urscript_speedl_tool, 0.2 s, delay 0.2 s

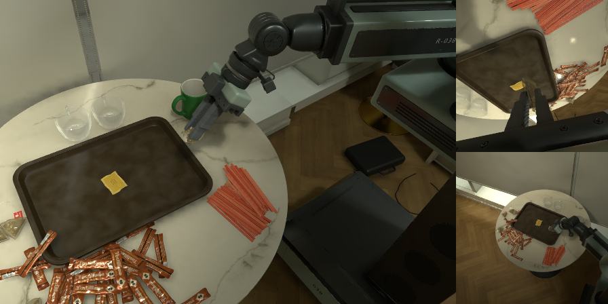R -24 609 585, -53 81 -27, 44 -1 -90, 13. Camera 794, 6 75 65, 100 -8 0

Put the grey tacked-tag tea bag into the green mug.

speedl(in_tool([0.103, -0.204, 0.024, 0.03, 0.60, 0.09]), a=5)
rq_move(225)
